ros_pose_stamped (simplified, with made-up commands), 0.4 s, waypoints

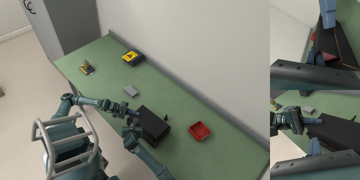R 395 -6 122, 54 54 -64, 71 -71 0, 0. L 472 33 107, 53 -83 -18, -33 0 -94, 8. Base. Camera 50 -397 1136, 42 45 -79, 73 -68 0
right_pose: {position: {x: 0.3949, y: -0.0065, z: 0.1224}, orientation: {x: -0.838, y: -0.347, z: -0.390, w: 0.163}}
right_gripper: {position: 0.0000}
left_pose: {position: {x: 0.4719, y: 0.0333, z: 0.1068}, orientation: {x: -0.320, y: 0.700, z: -0.632, w: 0.091}}
left_gripper: {position: 0.0077}
base: {forward: 0.0000, left: 0.0000, turn_left: 0.000}

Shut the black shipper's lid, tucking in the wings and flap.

right_pose: {position: {x: 0.4285, y: -0.0445, z: 0.1473}, orientation: {x: -0.838, y: -0.347, z: -0.389, w: 0.162}}
left_pose: {position: {x: 0.4712, y: 0.0336, z: 0.1029}, orientation: {x: -0.322, y: 0.702, z: -0.629, w: 0.088}}
left_gripper: {position: 0.0064}
